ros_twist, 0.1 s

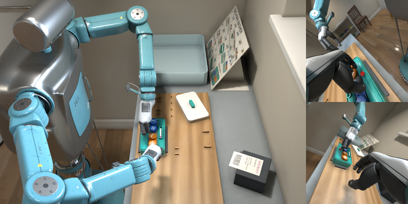R 431 -214 130, 0 25 -97, 41 88 22, 33, tips 15 23 125, 24 71 125, 6 71 125. L 388 -12 88, -1 0 -100, -1 100 0, 16, tips 17 -24 106, 18 -66 107, 6 -43 74. Base. Camera 513 -891 1067, -7 73 -68, 100 5 -5

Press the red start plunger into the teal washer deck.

right_twist: {linear: {x: 0.000, y: 0.000, z: 0.000}, angular: {x: 0.00, y: 0.00, z: 0.00}}
right_gripper: {position: 0.034}
right_thumb: {thumb_x: 0.000, thumb_y: 0.000, thumb_z: 0.000}
right_index: {index_x: 0.000, index_y: 0.000, index_z: 0.000}
right_middle: {middle_x: 0.000, middle_y: 0.000, middle_z: 0.000}
left_twist: {linear: {x: 0.000, y: 0.000, z: 0.000}, angular: {x: 0.00, y: 0.00, z: 0.00}}
left_gripper: {position: 0.014}
left_thumb: {thumb_x: 0.000, thumb_y: -0.012, thumb_z: 0.000}
left_index: {index_x: -0.006, index_y: -0.019, index_z: 0.001}
left_middle: {middle_x: 0.000, middle_y: 0.000, middle_z: 0.000}
cmd_vel: {linear: {x: 0.000, y: 0.000}, angular: {z: 0.00}}
